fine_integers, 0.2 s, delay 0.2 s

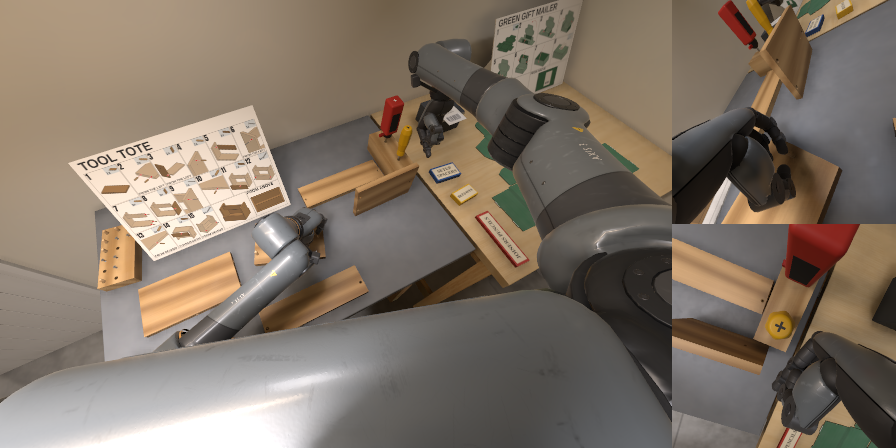R 574 -353 159, -85 1 -52, 52 1 -85, 0, tips 23 44 80, 24 47 124, 6 44 75, -13 40 67. L 424 6 40, 0 1 -100, -83 56 0, 4, tips 17 -32 108, 25 -61 108, 6 -44 75, -13 -40 66. Base. Head -9 62. Camera 113 -10 698, 46 -7 -89, -16 -99 0
57363,-35284,15857,-15978,-15953,8799,0,2342,4382,8050,2351,4745,12393,560,4371,7468,-1310,4019,6662,42421,596,3992,-14647,27762,102,420,1688,-3159,10760,2524,-6088,10788,560,-4370,7489,-1313,-4042,6622,0,0,0,-1592,10893

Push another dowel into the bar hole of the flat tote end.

57385,-35266,15842,-15978,-15949,8802,0,2431,4358,8001,2379,4727,12402,560,4369,7457,-1293,4020,6652,42462,584,2744,-14660,27768,173,403,1695,-3166,10760,2524,-6174,10966,560,-4372,7500,-1333,-4031,6589,4,1,1,-1592,10892
